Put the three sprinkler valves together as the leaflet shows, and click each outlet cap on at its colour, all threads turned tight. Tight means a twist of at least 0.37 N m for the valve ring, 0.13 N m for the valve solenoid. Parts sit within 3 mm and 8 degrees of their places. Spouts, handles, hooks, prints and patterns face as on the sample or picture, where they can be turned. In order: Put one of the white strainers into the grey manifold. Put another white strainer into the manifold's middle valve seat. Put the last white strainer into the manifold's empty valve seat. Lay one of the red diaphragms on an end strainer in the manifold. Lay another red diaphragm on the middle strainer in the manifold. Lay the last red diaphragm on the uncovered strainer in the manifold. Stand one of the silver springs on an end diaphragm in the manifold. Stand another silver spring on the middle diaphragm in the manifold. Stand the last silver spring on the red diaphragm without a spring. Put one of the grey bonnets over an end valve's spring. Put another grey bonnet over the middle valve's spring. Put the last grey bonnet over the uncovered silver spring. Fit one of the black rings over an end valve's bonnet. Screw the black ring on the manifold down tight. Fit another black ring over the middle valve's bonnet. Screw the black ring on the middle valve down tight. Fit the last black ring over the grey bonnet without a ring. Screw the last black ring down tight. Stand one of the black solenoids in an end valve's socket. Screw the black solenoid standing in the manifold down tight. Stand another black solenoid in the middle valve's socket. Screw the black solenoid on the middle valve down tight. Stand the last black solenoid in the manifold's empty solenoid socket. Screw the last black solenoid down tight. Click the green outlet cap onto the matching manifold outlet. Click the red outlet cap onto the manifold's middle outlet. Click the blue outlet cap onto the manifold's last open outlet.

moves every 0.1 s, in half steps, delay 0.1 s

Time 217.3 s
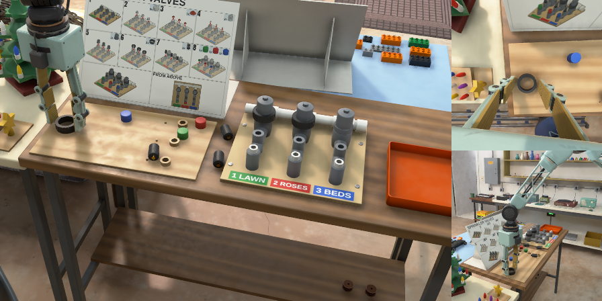C539 R411707529500600500592500462069e422533451

hold
hold
hold
R500500500500500500480
hold
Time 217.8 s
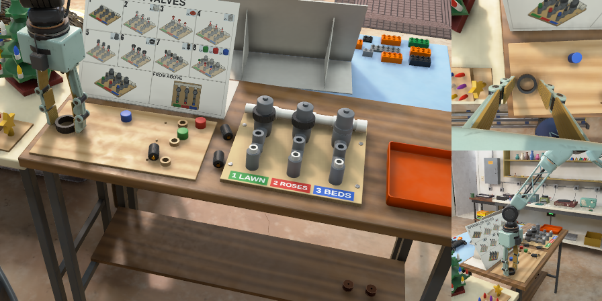C539 R411707529500600500592500462069e422534451

hold
hold
hold
hold
R500500500500500500495
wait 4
R504488501501498498500
